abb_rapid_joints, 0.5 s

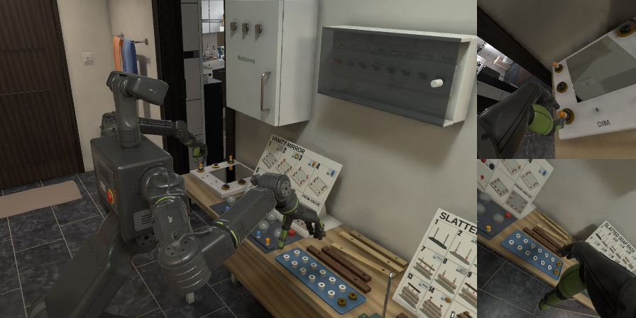R joints 92 112 -76 128 -91 68 -162, 321 -442 208, -1 0 -100, 100 -1 -1, 96, tips 15 -12 123, 21 106 124, 4 106 125, -13 107 122, -28 104 102. L joints 85 79 -97 97 61 -50 46, 504 467 73, 0 1 -100, -97 -26 -1, 10, tips 16 -29 125, 15 -65 126, 7 -44 68, -10 -41 62, -22 -40 55. Torso joints 355. Base. Camera -329 -1118 831, 51 77 -38, 83 -56 0
T_ROB_R: MoveAbsJ [92.1,111.7,-75.8,127.8,-91.5,68.4,-161.6], vmax, fine, tool0;
T_ROB_R: g_MoveTo 96.0;
T_ROB_R: Set_thumb [15.0,-12.0,123.1];
T_ROB_R: Set_index [21.1,105.7,124.2];
T_ROB_R: Set_middle [4.0,106.2,125.3];
T_ROB_R: Set_ring [-12.5,106.7,121.6];
T_ROB_R: Set_little [-28.2,104.4,102.2];
T_ROB_L: MoveAbsJ [85.4,78.9,-96.6,97.4,61.3,-50.0,45.6], vmax, fine, tool0;
T_ROB_L: g_MoveTo 10.3;
T_ROB_L: Set_thumb [15.5,-29.3,124.5];
T_ROB_L: Set_index [15.0,-64.6,125.9];
T_ROB_L: Set_middle [6.7,-44.5,68.4];
T_ROB_L: Set_ring [-10.4,-40.7,61.5];
T_ROB_L: Set_little [-22.1,-40.2,55.3];
Set_torso [355.0];
Set_base [0.0,0.0,0.0];

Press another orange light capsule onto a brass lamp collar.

T_ROB_R: MoveAbsJ [92.0,111.7,-75.9,127.8,-91.6,68.3,-161.5], vmax, fine, tool0;
T_ROB_R: Set_thumb [14.9,-11.9,123.1];
T_ROB_L: MoveAbsJ [90.3,76.2,-97.6,109.4,57.2,-59.8,56.7], vmax, fine, tool0;
T_ROB_L: g_MoveTo 10.7;
T_ROB_L: Set_thumb [15.7,-29.5,124.5];
T_ROB_L: Set_index [14.9,-64.4,125.8];
T_ROB_L: Set_middle [5.7,-44.0,72.4];
T_ROB_L: Set_ring [-10.4,-41.7,64.5];
T_ROB_L: Set_little [-21.0,-39.7,58.5];
Set_base [-0.2,0.1,0.0];
